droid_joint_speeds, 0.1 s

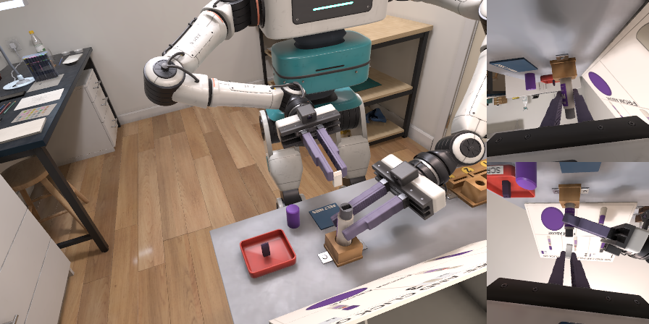R joints 73 40 -114 128 -25 -90 115, 529 -129 180, 99 6 -13, -5 99 11, 14. L joints 84 10 -130 63 -133 -31 -136, 578 -126 81, 21 -92 -33, 97 22 0, 27. Torso joints 320. Base. Camera 947 -297 540, -81 1 -59, 12 98 -14

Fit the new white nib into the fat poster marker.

[0.07, 0.10, -0.16, -0.41, -0.53, 0.55, 0.10, 1.00, 0.00, 0.00, 0.00, 0.00, 0.00, 0.00, 0.00, 1.00, 0.000, 0.000, 0.000, 0.00]
